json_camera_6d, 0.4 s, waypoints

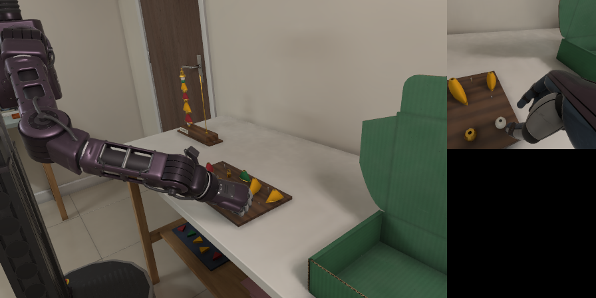R 36 130 741, 18 53 83, 98 -2 -20, 14, tips 12 21 105, 13 58 105, 5 37 63, -8 34 56, -18 33 51. Base. Camera 458, -9 -92 -38
{"arm": {"position": [0.036, 0.130, 0.741], "rotation": [0.090, -0.845, 0.526, 0.980, -0.018, -0.197], "gripper": 0.014, "thumb": [0.012, 0.021, 0.105], "index": [0.013, 0.058, 0.105], "middle": [0.005, 0.037, 0.063], "ring": [-0.008, 0.034, 0.056], "little": [-0.018, 0.033, 0.051]}, "base": [0.000, 0.000, 0.000]}

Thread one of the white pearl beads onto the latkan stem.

{"arm": {"position": [0.043, 0.152, 0.777], "rotation": [0.091, -0.845, 0.526, 0.980, -0.018, -0.197], "gripper": 0.014, "thumb": [0.013, 0.021, 0.104], "index": [0.012, 0.058, 0.105], "middle": [0.005, 0.037, 0.063], "ring": [-0.008, 0.034, 0.056], "little": [-0.018, 0.033, 0.050]}, "base": [0.000, 0.000, 0.000]}
